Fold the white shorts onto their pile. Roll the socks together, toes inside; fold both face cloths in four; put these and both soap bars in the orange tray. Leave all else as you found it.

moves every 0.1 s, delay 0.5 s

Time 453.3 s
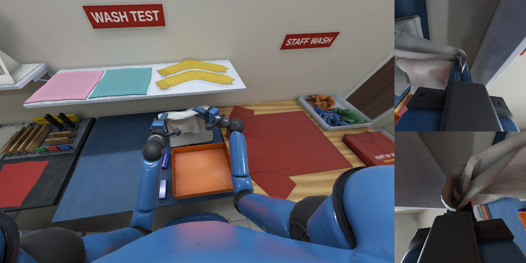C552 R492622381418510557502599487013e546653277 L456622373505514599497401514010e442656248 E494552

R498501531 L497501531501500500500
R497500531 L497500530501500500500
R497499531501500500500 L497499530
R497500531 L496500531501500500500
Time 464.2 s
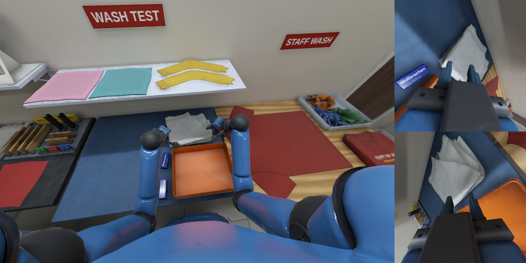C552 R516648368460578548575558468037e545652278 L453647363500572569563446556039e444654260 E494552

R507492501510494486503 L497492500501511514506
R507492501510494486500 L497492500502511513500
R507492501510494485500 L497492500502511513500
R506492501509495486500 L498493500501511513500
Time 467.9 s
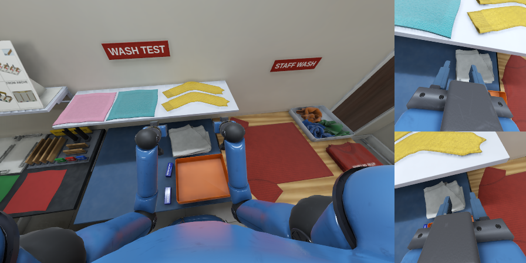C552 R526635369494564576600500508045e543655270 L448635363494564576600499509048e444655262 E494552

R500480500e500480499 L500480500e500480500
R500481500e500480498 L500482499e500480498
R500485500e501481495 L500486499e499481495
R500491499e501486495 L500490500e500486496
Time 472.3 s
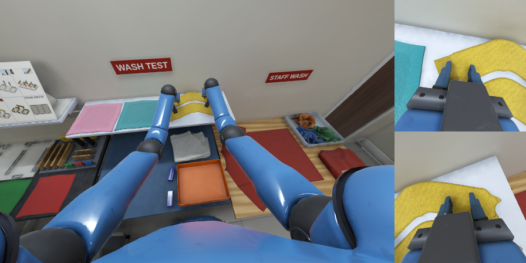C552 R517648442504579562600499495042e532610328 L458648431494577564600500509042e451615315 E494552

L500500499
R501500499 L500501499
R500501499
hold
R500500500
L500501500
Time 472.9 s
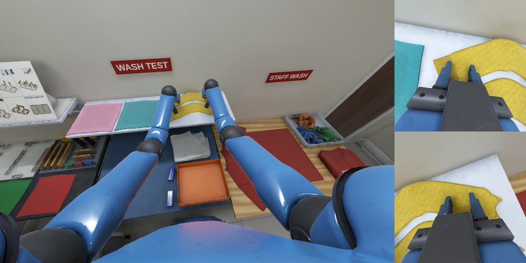C552 R517649442504579562600499495042e532610328 L458649432494577564600500509042e451615315 E494552

hold
R500501500 L500501500
hold
hold
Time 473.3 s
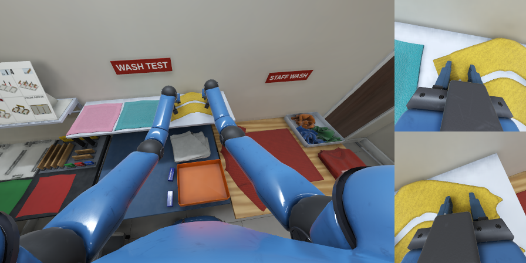C552 R517649442504579562600499495042e532610328 L458649432494577564600500509042e451615315 E494552

L500502500
R500501500499501500493 L500502500500500500494
hold
R500502500500500500500
R500502500500499500504
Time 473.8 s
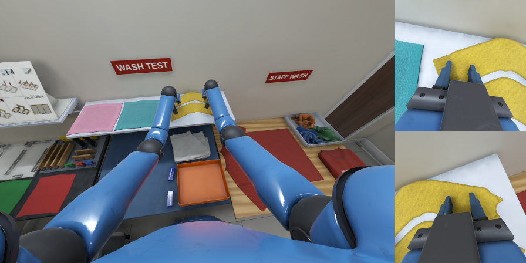C552 R518649442504579562600499495042e532610328 L458649432494577564600500509042e451615316 E494552

hold
R500501500500500500500
R500502500500500500495 L500501500500500500495
hold
R499502500500500500490 L501502500499500500494
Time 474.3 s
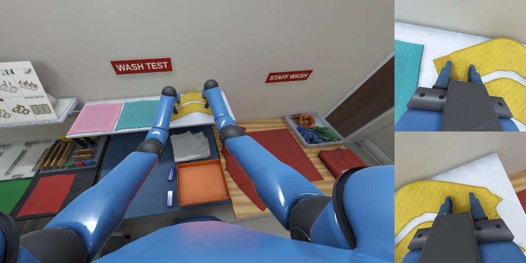C552 R518649442504579561600500494042e532609328 L458649432494576564600500509037e451615316 E494552

hold
R499502500499500500490 L501502501500500500495
R499502500499500500493 L501502501
R499502501500500500490 L501502501500500500494
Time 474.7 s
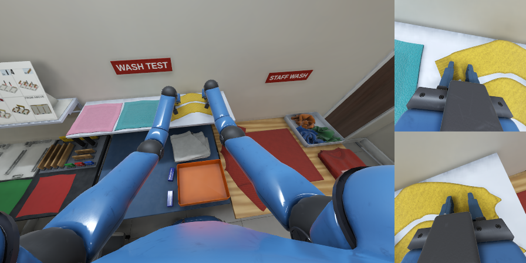C552 R517649442504579562600500495036e532610328 L458649432494576564600500509031e451615315 E494552

R499502501500500500495 L502503501
R499503500499500500497 L501503500499500500496
L501502500
R499503501500500500494 L501502501500500500496
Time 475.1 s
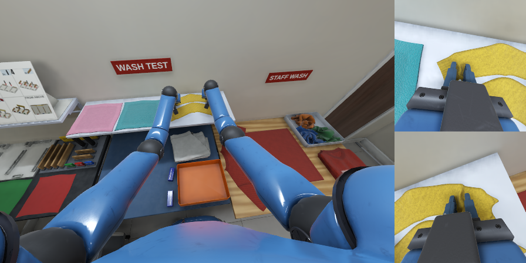C552 R517649442503579562600500495023e532610328 L458649432494576564600500509020e451615316 E494552

L501503501
R499503500 L501503501499500500503
R499503500499500499503
R499503501499500499495 L501503501500500500495
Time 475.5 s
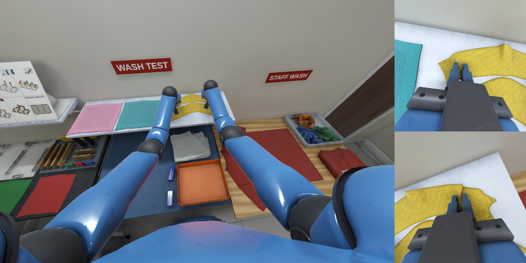C552 R516649442503579562600500495013e531610329 L459649432494576564600500509011e451615316 E494552

hold
R499503500 L501503501
R499504500
L501503501
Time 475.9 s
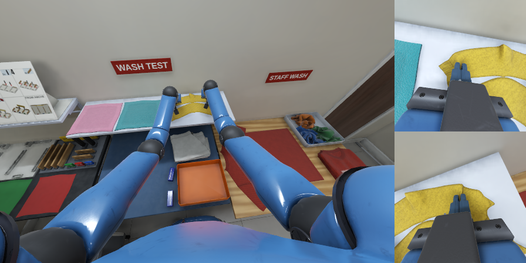C552 R516649442503578562600500495004e531610329 L459649432494576564600500509004e451615316 E494552

hold
hold
hold
hold
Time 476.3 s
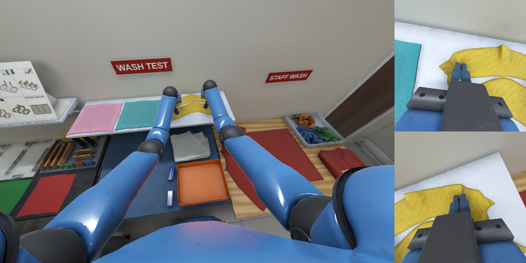C552 R516649442504579562600499495004e531609329 L459649432494576565600500509003e452615316 E494552

hold
R500500500 L501500500
R500496499 L502496499
R501490498 L503490498
R502485495 L504485496
R503483492 L504483492
R503483490 L504483490
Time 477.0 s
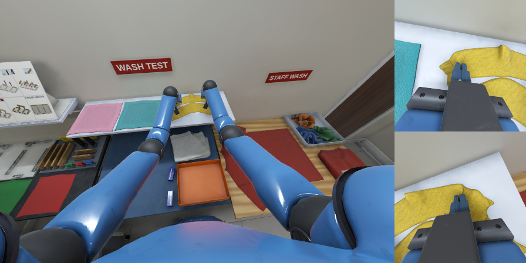C552 R516649442504579562600499495003e531609329 L460649432494576565600500509003e452615316 E494552

R503484488 L503484488
R504486486 L503486486
R504491485 L503491485
R504496485 L504496485
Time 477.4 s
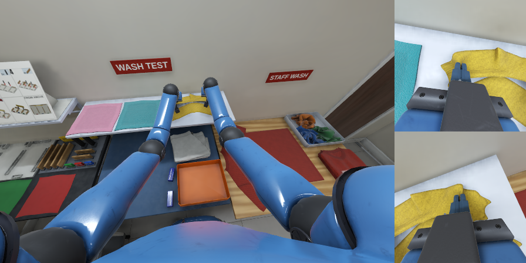C552 R516645440504579561600499495003e531611327 L461645430494577564600500509003e452615314 E494552

R503499483 L505498483
R503499482 L505499481
R503501482 L505501482
R503503483 L505503484
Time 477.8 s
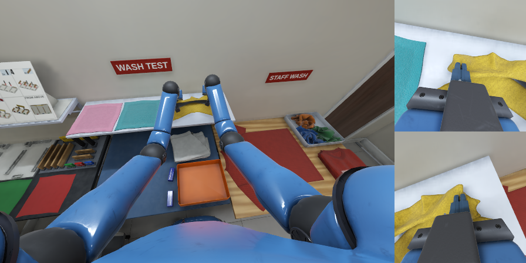C552 R518638435504579561600499495003e532615325 L463638425495576564600500509003e453619313 E494552

R502507485 L506507485
R502511486 L507510486
R501512486 L507512487
R501511486 L505512487
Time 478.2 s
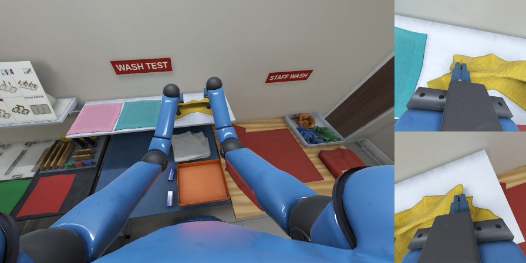C552 R519638428504579561600499495003e533622320 L464638418494576564600500509003e454624308 E494552

R501510486 L504510487
R501509487 L504509488
R501508490 L503508490
R501506493 L502505493
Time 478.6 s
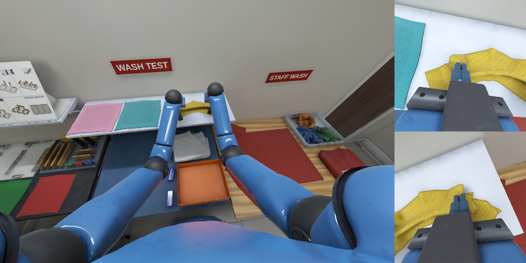C552 R520642420504579561600499495003e534628314 L467641410494576564600500509003e455630303 E494552

R500503496 L501503497
hold
L500500500
hold
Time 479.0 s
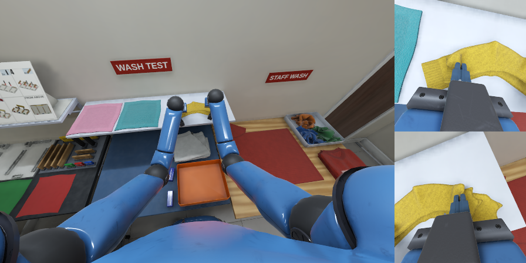C552 R520646415504579561600499495003e535634309 L469646405494576564600500509003e455634298 E494552

hold
hold
R501500500
hold
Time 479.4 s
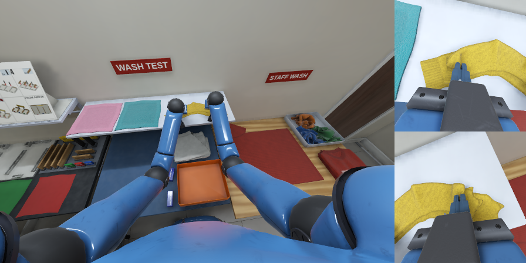C552 R521647413504579561600499495003e535635307 L470647404494576564600500509003e455636296 E494552

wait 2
R501495499500502500500 L501499500
R503490498500504500500 L502498500
R505485497499505501500 L503498500
R506483496499506501500 L503498499
R508484494499507500500 L503498499
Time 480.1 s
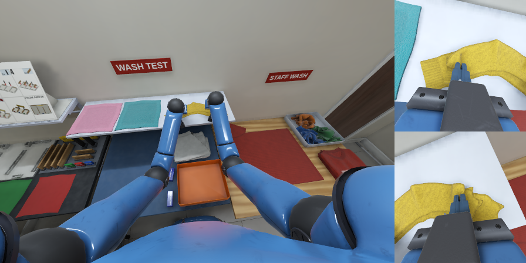C552 R521647413504579561600499495003e535635307 L470647404494576564600500509003e455636296 E494552

R508486492499508500500 L504498500
R509489490499510500500 L504498500
R511492488499511500500 L505499499
R511494485499511500500 L505499498
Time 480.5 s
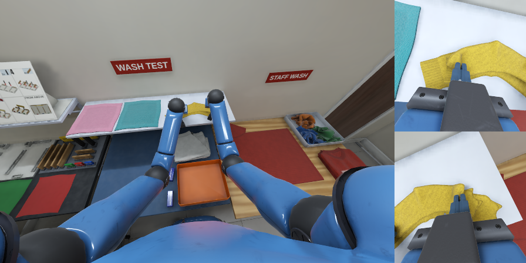C552 R522644413506579561599500490003e535634308 L470646404494576564600500509003e455635296 E494552

R511495484499511500500 L505499498
R508497488499510500500 L504499497
R504500493499509500500 L501500497
R499508498 L498501497
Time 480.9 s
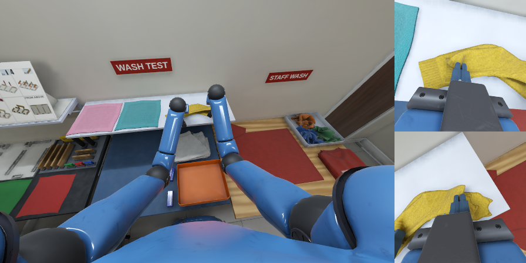C552 R526637409513580558597500477003e534633309 L472646404494576564600500509003e456635296 E494552

R494516502 L495502498
R491519504500499500500 L493502498
R490518505500497500500 L493502498
R490515507501495500500 L494503498
